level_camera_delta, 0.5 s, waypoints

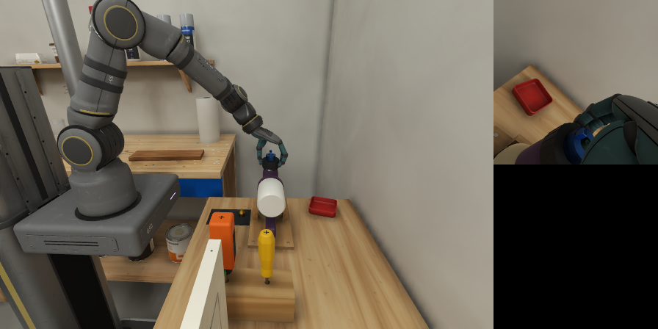R 67 280 692, 0 100 0, 98 0 -19, 43, tips 11 10 104, 18 66 105, 4 66 106. Base. Camera 486, -1 38 92, 100 2 0

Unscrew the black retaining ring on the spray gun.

R499502499499386500485t502523496i499488498m500490498 B500500500
